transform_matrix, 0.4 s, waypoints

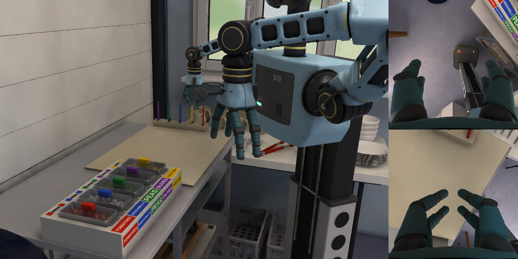R 101 -654 194, 1 1 -100, -93 36 -1, 16, tips 18 -16 131, 19 16 131, -19 16 131, -19 -16 131. L 346 220 338, 0 0 -100, 0 -100 0, 112, tips 19 66 131, 19 -66 131, -19 -66 131, -19 66 131. Base. Camera 703 899 619, -34 -88 -32, -93 36 1
right matrix: -0.356 -0.934 0.011 0.101 -0.934 0.356 0.008 -0.654 -0.011 -0.007 -1.000 0.194; gripper: 0.016; thumb: 0.018 -0.016 0.131; index: 0.019 0.016 0.131; middle: -0.019 0.016 0.131; ring: -0.019 -0.016 0.131
left matrix: 1.000 0.000 -0.002 0.346 0.000 -1.000 -0.001 0.220 -0.002 0.001 -1.000 0.338; gripper: 0.112; thumb: 0.019 0.066 0.131; index: 0.019 -0.066 0.131; middle: -0.019 -0.066 0.131; ring: -0.019 0.066 0.131
base: 0.000 0.000 0.000

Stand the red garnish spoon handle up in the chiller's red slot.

right matrix: -0.633 -0.774 0.000 0.018 -0.774 0.633 -0.005 -0.756 0.005 -0.003 -1.000 0.172; thumb: 0.018 -0.016 0.132; index: 0.019 0.016 0.132
left matrix: 1.000 0.000 -0.002 0.346 0.000 -1.000 0.000 0.220 -0.002 0.000 -1.000 0.339
